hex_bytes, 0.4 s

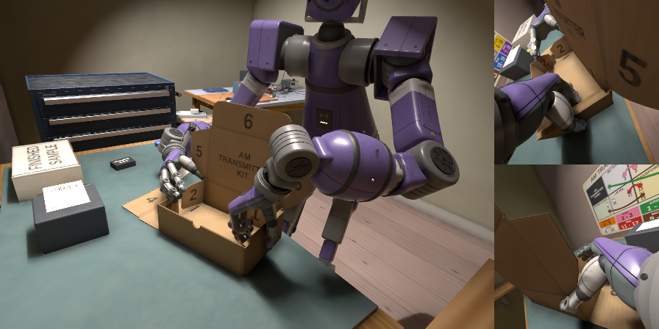R -104 333 603, 74 40 -55, -48 -28 -84, 96, tips 16 -9 122, 21 106 124, 4 107 125, -13 106 122. L 38 377 470, 17 98 -12, 80 -20 -57, 36, tips 15 -21 124, 24 -73 125, 6 -72 125, -10 -41 63. Base. Camera 419, 2 41 91, 100 -5 0

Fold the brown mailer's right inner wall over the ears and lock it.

8008008008008008000008008008008008008008008008008108147E77FB8217F67FA8077E1FFF82F66675E7E78D17C07F38C07A88007FF7E8800800800
